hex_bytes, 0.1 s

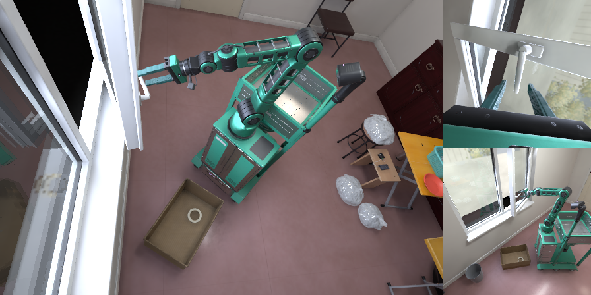R -131 814 732, -89 44 -10, -42 -89 -20, 61. Camera 1988, 21 86 47, 97 -24 0

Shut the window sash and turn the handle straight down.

80480084080080080086F
